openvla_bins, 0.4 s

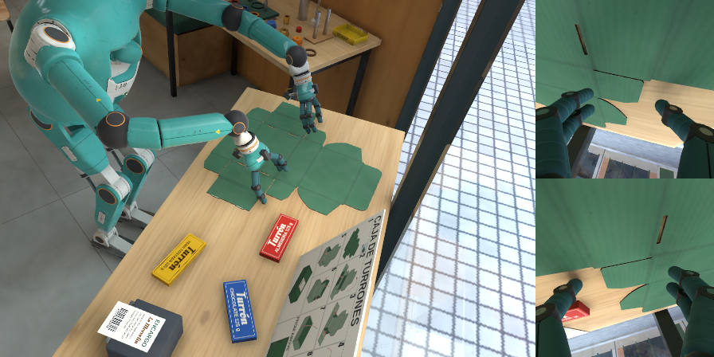R 15 13 1313, 44 68 59, 44 -73 51, 111, tips 0 -65 145, 12 63 146, -12 63 146. L 165 -191 1527, 30 89 33, 40 -43 81, 79, tips 0 49 146, 12 -48 147, -12 -48 147. Base. Camera 959, 10 -70 -70

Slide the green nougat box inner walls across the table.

122 126 130 128 128 128 224 128 128 128 128 128 128 128 128 128 122 127 131 128 128 128 162 128 128 128 128 128 128 128 128 128 128 128 128
